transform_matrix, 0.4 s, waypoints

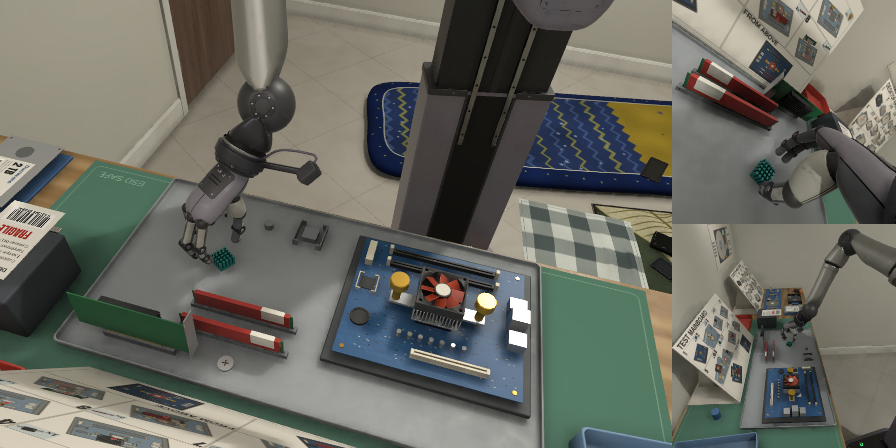R 389 -474 842, 0 0 -100, 69 -73 0, 35, tips 13 16 105, 20 63 105, 5 64 105, -8 34 56. Base. Camera 832 -347 1361, -69 4 -73, 0 100 6
matrix: 0.728 0.685 0.002 0.389 0.685 -0.728 0.000 -0.474 0.001 0.001 -1.000 0.842; gripper: 0.035; thumb: 0.013 0.016 0.105; index: 0.020 0.063 0.105; middle: 0.005 0.064 0.105; ring: -0.008 0.034 0.056
base: 0.000 0.000 0.000

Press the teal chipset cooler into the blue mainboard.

matrix: 0.734 0.679 0.001 0.389 0.679 -0.734 0.001 -0.474 0.002 0.000 -1.000 0.830; gripper: 0.036; thumb: 0.013 0.015 0.105; index: 0.020 0.064 0.105
